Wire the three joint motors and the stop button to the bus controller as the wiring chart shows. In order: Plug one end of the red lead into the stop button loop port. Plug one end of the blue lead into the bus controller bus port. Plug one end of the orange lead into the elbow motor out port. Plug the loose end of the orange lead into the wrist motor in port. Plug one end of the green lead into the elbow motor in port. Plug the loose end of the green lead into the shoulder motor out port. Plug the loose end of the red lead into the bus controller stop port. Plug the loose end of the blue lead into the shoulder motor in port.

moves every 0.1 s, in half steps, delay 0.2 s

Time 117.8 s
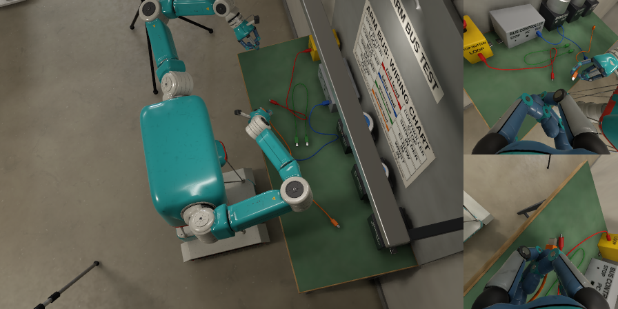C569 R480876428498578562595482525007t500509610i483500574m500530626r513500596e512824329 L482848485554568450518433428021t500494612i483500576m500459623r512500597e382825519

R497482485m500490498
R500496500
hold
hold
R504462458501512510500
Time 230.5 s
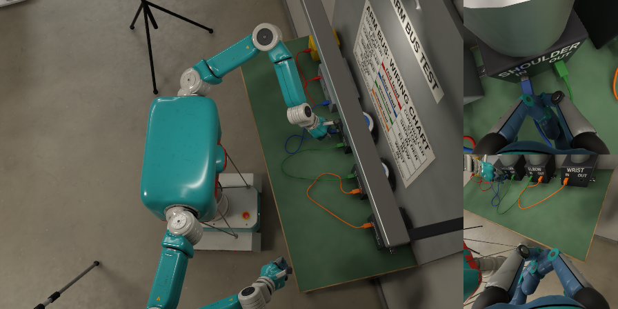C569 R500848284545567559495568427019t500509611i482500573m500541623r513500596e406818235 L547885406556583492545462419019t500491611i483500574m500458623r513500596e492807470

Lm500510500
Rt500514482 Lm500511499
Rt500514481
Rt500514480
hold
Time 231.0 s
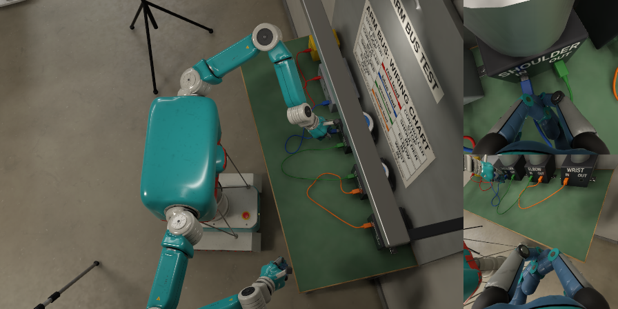C569 R500848284545567559495568427019t500509611i482500573m500541623r513500596e406818235 L547885406556583492545462419002t500491611i483500574m500475623r513500596e492807470

Rt500513483
hold
Rt500514482
Rt500514481
Rt500514480
hold
Rt500513483 L503500499
L505500499
Rt500514482 L508500498
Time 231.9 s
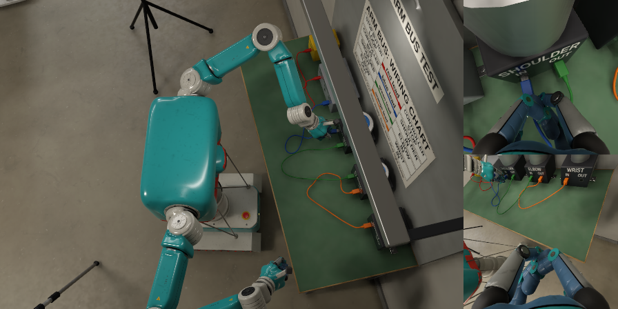C569 R500848284545567559495568427019t500509610i482500573m500541623r513500596e406818235 L548885406556583492545462419000t500490610i483500574m500476623r513500596e492807469

Rt500514481 L508500498
Rt500514480 L510500499
L511498502
Rt500514483 L512496503
L513496505m500501500
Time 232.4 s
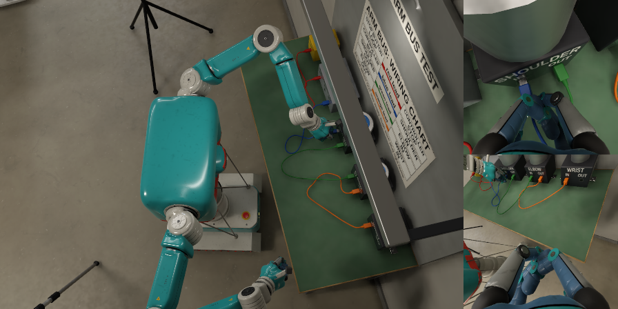C569 R500848284545567559495568427019t500509610i482500573m500541623r513500596e406818235 L550886405556583492545462419000t500490610i483500574m500477623r513500596e493808468

Rt500514482 L517496507
Rt500514481 L518498508
Rt500514480 L518498508m500502500
hold
Rt500513483 Lm500502499
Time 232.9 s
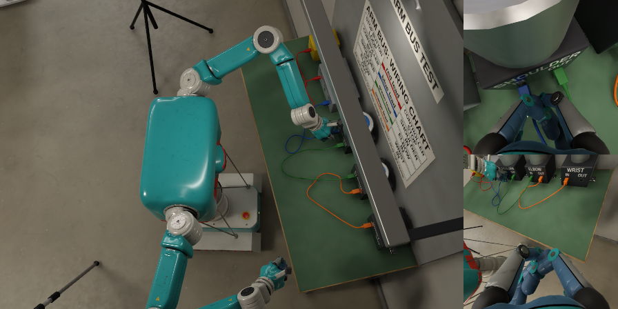C569 R500848283545567559496568427019t500509611i482500573m500541623r513500596e406818235 L551886405555583492545462419000t500489608i483500573m500476623r513500595e494809468

hold
Rt500514482 Lm500495500
Rt500514481 Lm500490500
Rt500514480 Lm500490501
Lm500489501
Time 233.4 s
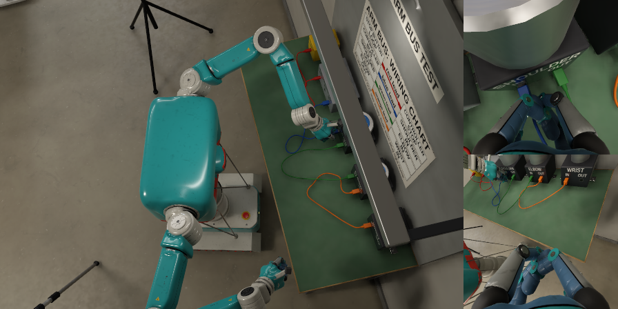C569 R500848283545567559496568427019t500509611i482500573m500541623r513500596e406818235 L551886405555583492545462419001t500489609i482500573m500475623r513500595e494809468

Rt500513483 Lm500489500
hold
Rt500514482
Rt500514481
Rt500514480
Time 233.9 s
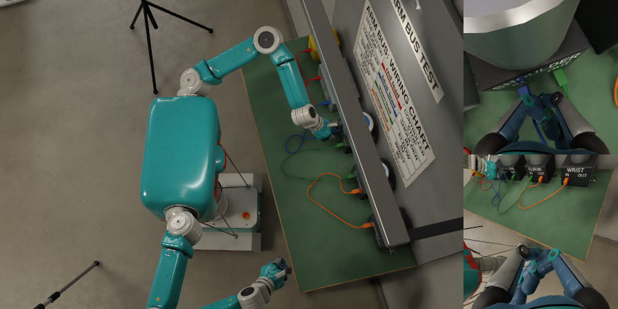C569 R500848283545567559496568427019t500509611i482500573m500541623r513500596e406818235 L551886405555583492545462419015t500489609i482500573m500460624r513500595e494809468

hold
Rt500513483
hold
Rt500514482
Rt500514481
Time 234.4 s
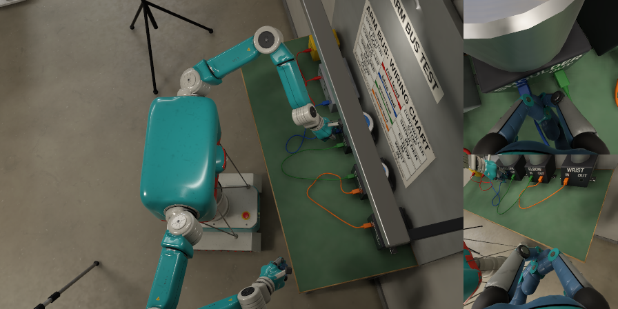C569 R500848283545567559496568427019t500509611i482500573m500541623r513500596e406818235 L552886405555583492545462419017t500490609i483500573m500459624r513500595e494809468

Rt500514480 L506496506
L501494503
Rt500513483 L493494500
L485494498
Rt500514482 L485496498
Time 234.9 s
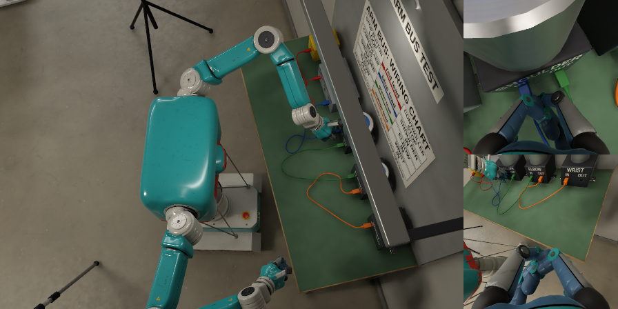C569 R500848284545567559495568427019t500509610i482500573m500541623r513500596e406818235 L551885405556583492545462419018t500490610i483500573m500459624r513500596e493809468

Rt500514481 L491498499
Rt500514480 L495500501
hold
Rt500514483
hold
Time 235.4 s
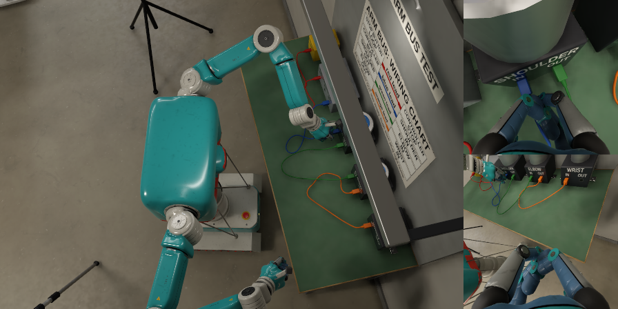C569 R500848284545567559495568427019t500509610i482500573m500541623r513500596e406818235 L549885405556583492545462419018t500490610i483500573m500459624r513500596e493808469

Rt500514482 L498498499503500499500
Rt500514481 L499500497520500502500e505486459
Rt500514480 L499500495542500508500
L498500492559500514500
Rt500513483 L497504494570498515500
L497504494566498513500
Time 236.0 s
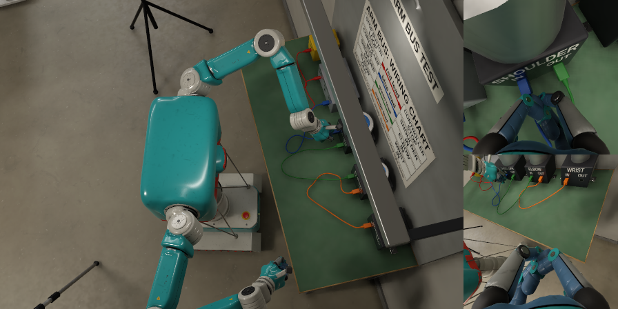C569 R500848284545567559495568427019t500509610i482500573m500541623r513500596e406818235 L549886405553585509545481413018t500490610i483500573m500459624r513500596e495806455

Rt500514482 L497504494556500512500
Rt500514481 L498500496533500508500
Rt500514480 L498498499512500503500
hold
Rt500513483
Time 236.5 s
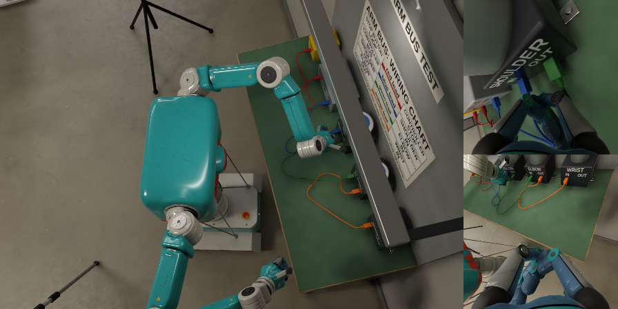C569 R500848283545567559495568427019t500509611i482500573m500541623r513500596e406818235 L549887404544576548545527415018t500490610i483500573m500459624r513500596e496810435

hold
Rt500514482 L503500506
Rt500514481 L507500511
Rt500514480 L507500508
hold
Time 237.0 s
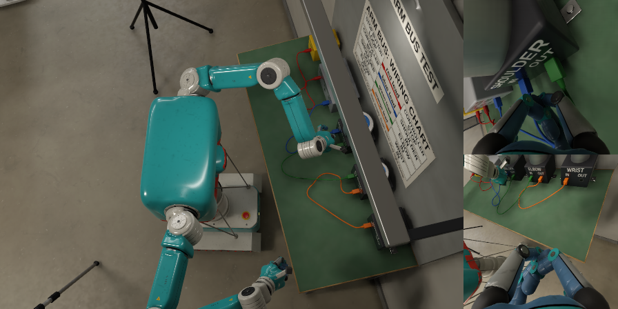C569 R500848284545567559495568427019t500509611i482500573m500541623r513500596e406818235 L549888406544576548545527415018t500490610i483500573m500459624r513500596e496810435

Rt500513483
hold
Rt500514482 Lm500507500
Rt500514481 Lm500510500
Rt500514480 Lm500510500
Lm500510500
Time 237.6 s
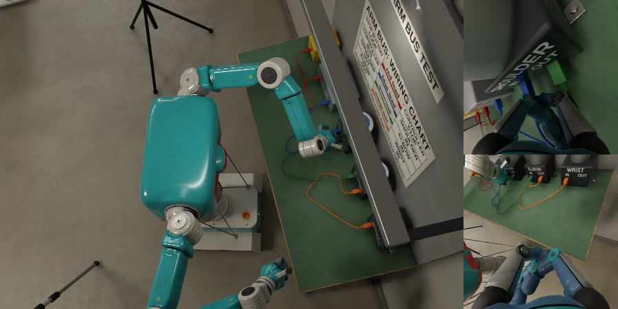C569 R500848284545567559495568427019t500509611i482500573m500541623r513500596e406818235 L550888406544576548545527415013t500490611i483500573m500463624r513500596e496810436

Rt500513483 Lm500510499
hold
Rt500514482
Rt500514481 Lm500502500
Rt500514480
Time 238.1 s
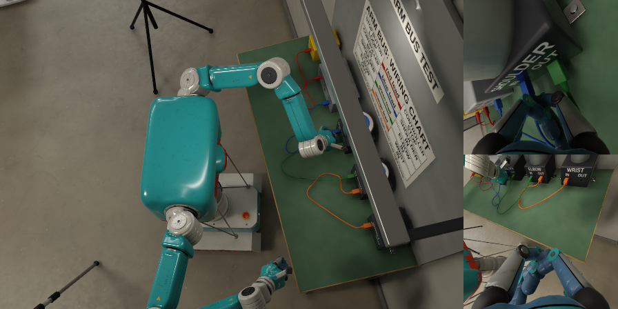C569 R500848284545567559495568427019t500509611i482500573m500541623r513500596e406818235 L550888406544576548545527415001t500490610i483500573m500475623r513500596e496810436

Lm500502500
Rt500514483 Lm500504500
Lm500504500
Rt500514482 Lm500505499
Rt500514481 L499498502
Rt500514480 L503498502m500504498
L505500503m500503497
Rt500513483 L508500502m500502497
L510500503
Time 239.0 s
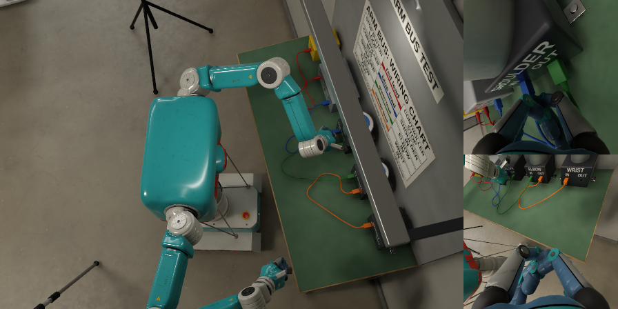C569 R500848284545567559495568427019t500509610i482500573m500541623r513500596e406818235 L550888406544576548545527415000t500490610i483500573m500477624r513500596e497810436

Rt500514482 L510500503
Rt500514481 Lm500504499
Rt500514480 L509498505m500506500
Lt500485479m500507501
Rt500513483 L511496504t500485478
L513498505m500507501
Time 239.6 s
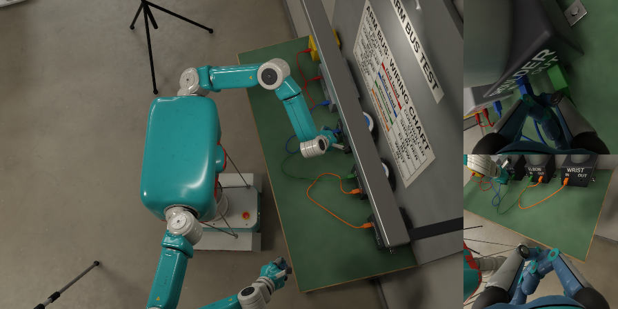C569 R500848283545567559496568427019t500509610i482500573m500541623r513500596e406818235 L551888406544576548545527415001t500490610i483500573m500476622r513500596e497811435

Rt500514482 L513498505
Rt500514481 Lm500508499
Rt500514480 Lm500508498
L513498505501502498500m500508496
Rt500513483 Lm500497499
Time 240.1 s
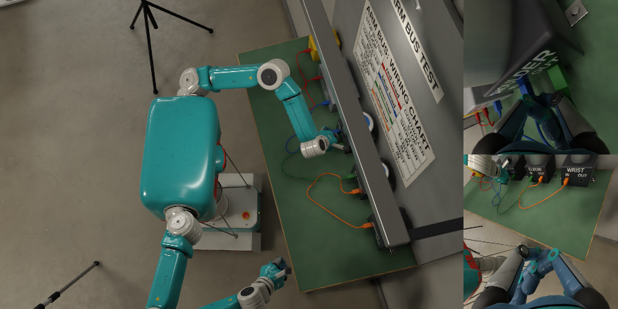C569 R500848283545567559496568427019t500509611i482500573m500541623r513500596e406818235 L551888406543576548546528415000t500489609i483500573m500477624r513500596e497812435

Lm500491500
Rt500514482 Lm500489501
Rt500514481 Lt500484478m500485503
Rt500514480 Lt500484478m500485502
Lm500486501
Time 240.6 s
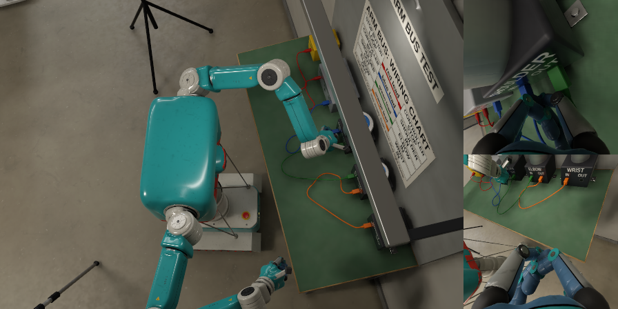C569 R500848283545567559496568427019t500509611i482500573m500541623r513500596e406818235 L552888406544576548546527415006t500489609i483500573m500469624r513500596e497812435

Rt500513483 Lt500485478m500495500
Lm500501500
Rt500514482
Rt500514481
Rt500514480
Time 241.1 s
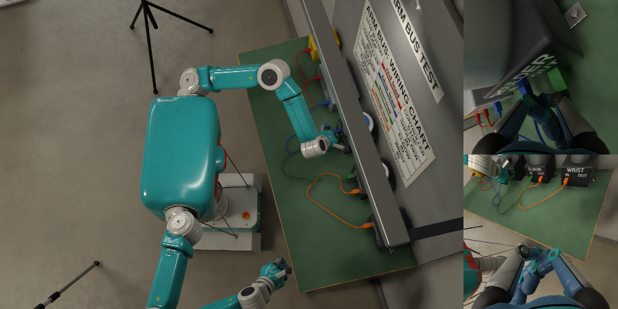C569 R500848283545567559496568427019t500509611i482500573m500541623r513500596e406818235 L552888406544576548545527415018t500489609i482500573m500458625r513500595e497812435

hold
Rt500514483
L508496507
Rt500514482 L498488503
Rt500514481 L484474500499498497500
Rt500514480 L468452500498496496500m500500499
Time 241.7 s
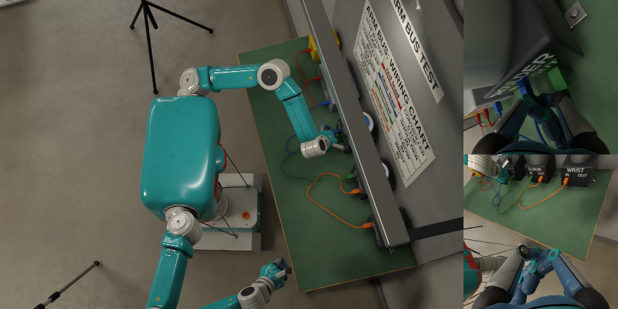C569 R500848283545567559496568427019t500509611i482500573m500541623r513500596e406818235 L552888406544576548545528415017t500490610i482500573m500459625r513500595e497812435

L455432502498496496500
Rt500513483 L452418511497498498500m500499499
L448418521m500499499
Rt500514482 L444418528e463434539
Rt500514481 L442420528503500502500
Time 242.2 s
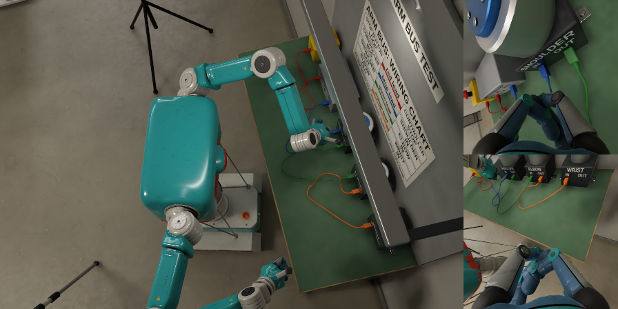C569 R500848284545567559495568427019t500509611i482500573m500541623r513500596e406818235 L542873408545576547548524416017t500490611i483500573m500459624r513500595e493800440

Rt500514480 L442426528504502505500
L445436526502504504500
Rt500513483 L459450522501502503500
L471468513
Rt500514482 L485484505502500501500
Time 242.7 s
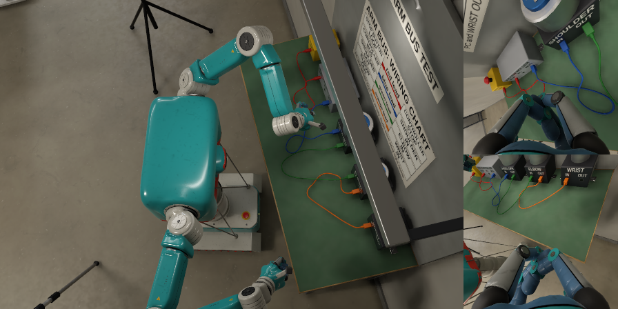C569 R500848284545567559495568427019t500509610i482500573m500541623r513500596e406818235 L527853415544576547545527415018t500490610i483500573m500459624r513500595e481783453

Rt500514481
Rt500514480
hold
Rt500513483
hold
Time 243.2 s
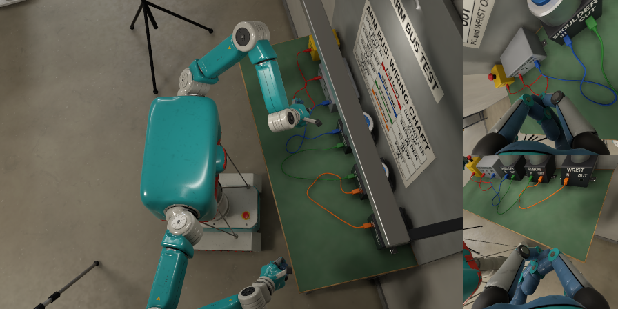C569 R500848284545567559495568427019t500509610i482500573m500541623r513500596e406818235 L525851416544576548545527415018t500490610i483500573m500459624r513500595e480782454

Rt500514482
Rt500514481
Rt500514480
hold
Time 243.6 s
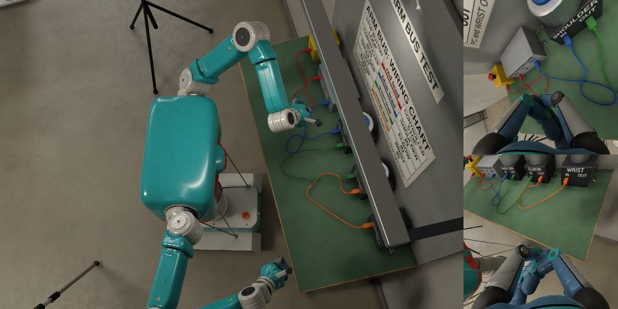C569 R500848284545567559495568427019t500509611i482500573m500541623r513500596e406818235 L525851416544576548545528415018t500490611i483500573m500459624r513500595e480782454

Rt500513483
hold
Rt500514482
Rt500514481
Rt500514480
hold
Rt500514483
hold
Rt500514482
Rt500514481
Rt500514480
hold
Rt500513483
hold
Rt500514482
Rt500514481
Rt500514480
hold
Rt500513483
hold
Rt500514482
Rt500514481
Rt500514480
done
